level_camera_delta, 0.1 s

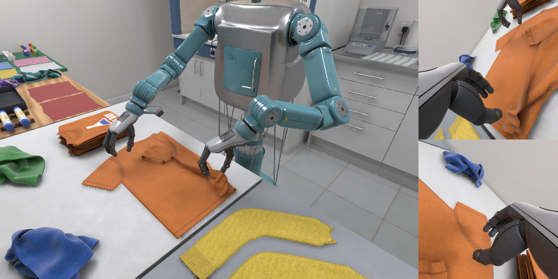R -311 488 693, -13 98 -15, -65 -20 -73, 40, tips 15 19 125, 22 75 125, 4 75 125. L 17 458 552, -12 99 -5, 96 13 24, 34, tips 15 -23 124, 21 -72 125, 4 -73 125. Base. Camera 1364, 0 54 84, 100 0 0

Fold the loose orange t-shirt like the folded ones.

R500500500500500500501t500500500i500500500m499500501 L506499506498489508498t500501500i500501500m500502500 B500500500
